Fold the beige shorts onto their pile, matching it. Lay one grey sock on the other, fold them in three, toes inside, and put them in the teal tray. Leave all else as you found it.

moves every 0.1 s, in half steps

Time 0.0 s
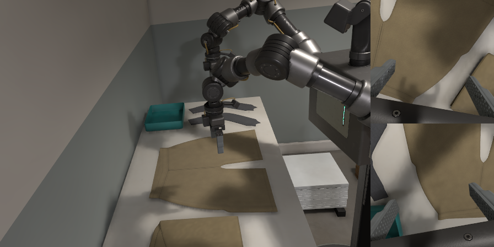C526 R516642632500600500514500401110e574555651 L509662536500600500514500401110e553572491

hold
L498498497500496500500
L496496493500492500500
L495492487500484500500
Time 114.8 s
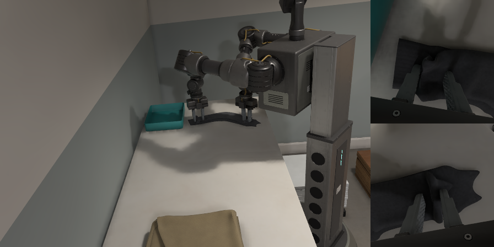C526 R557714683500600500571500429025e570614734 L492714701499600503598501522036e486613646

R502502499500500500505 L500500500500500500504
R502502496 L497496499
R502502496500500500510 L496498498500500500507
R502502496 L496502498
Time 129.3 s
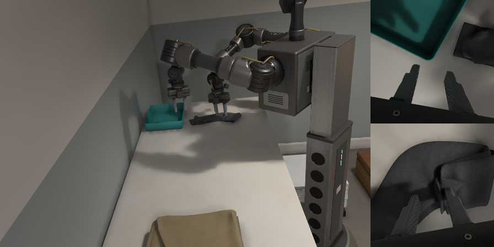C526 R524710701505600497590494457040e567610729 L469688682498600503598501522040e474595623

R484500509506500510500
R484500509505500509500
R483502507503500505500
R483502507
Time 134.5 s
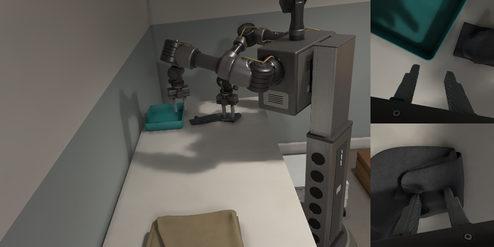C526 R534711695503600498588497452041e569610733 L469688682498600504598501522040e474595623

R497500502
R495502503500500500505
R495502503
R495502503500500500505
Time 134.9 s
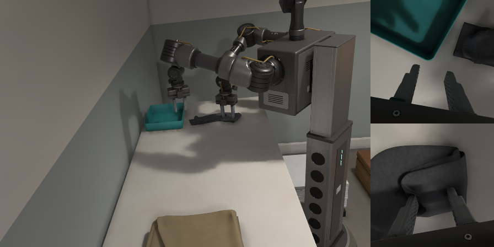C526 R533711696503600498588496452051e569610732 L469688682498600504598501522040e474595623

R495502503
R495502503500500500505
R495500503
R495500503500500500506
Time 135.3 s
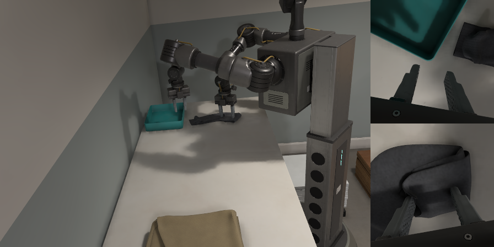C526 R532712696503600498588496452056e569611732 L469688682498600504598501522040e474595623

R495502503
R497502502500500500505
R497502502
R494502501501500502505
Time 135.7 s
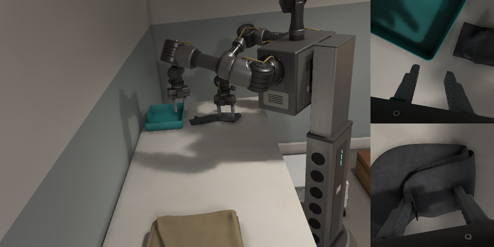C526 R531712697503600498588496452072e569611732 L469688682498600504598501522040e474595623

R494502501
R495502503500500500500
hold
hold
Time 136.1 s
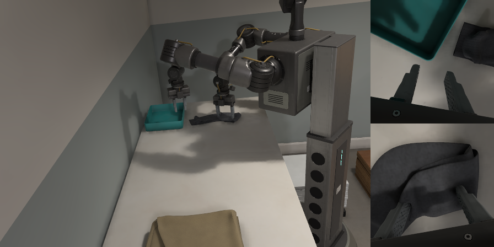C526 R530713697503600498588497452072e568611731 L469688682498600504598501522040e474595623

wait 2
R497492502500500500504
R491482505500500500508
R491468505
R495458503
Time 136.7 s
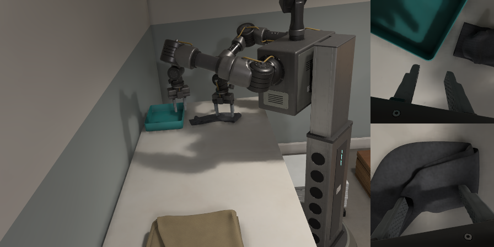C526 R528709698503600498588497452080e568609731 L469688682498600503598501522040e474595623

R498450501
R502448499
R501454502
R503462505500502500503
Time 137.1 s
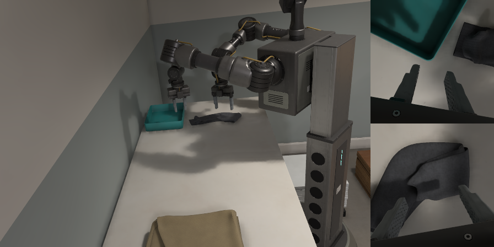C526 R528698698503600498588497452080e570601732 L469688682498600504598501522040e474595623

R510470513 L503500505499500498500
R515472522 L507502512498500497497
R520474527501500502500 L514504520500500496500
R524476534e530476529 L516506523499502494500
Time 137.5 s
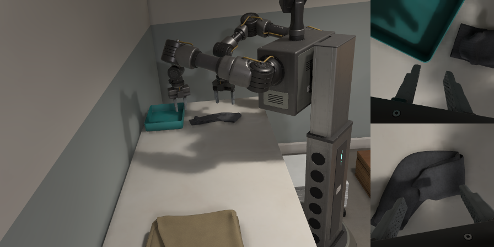C526 R531692702502600499587498451083e574597736 L471688685501600503598499522037e475595626

R530478540501502502500e537474532 L516508523499502494500
R535480545500502500504 L516508523500500496500
R535480549500502500500 L517510522
R536482551 L518512524500500496500
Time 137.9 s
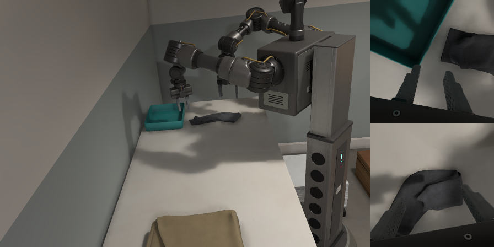C526 R538687712501600499587499450087e583592744 L474690689504600502598495522037e477598631

R537484553 L517514522
R537486553501502502500 L516516521500500496500
R535486554 L515518519
R533488550500500500507 L514518517501500497500
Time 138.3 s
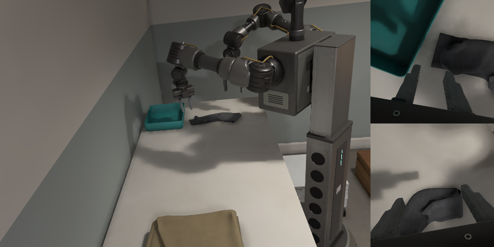C526 R546684723500600500586500449087e594590752 L478694694507600502597492522037e480601636

R530488548500500500500e540486521 L513518515
R528490544500502500510 L510520513
R525490543 L509524511
R526490545502500499506 L509526508
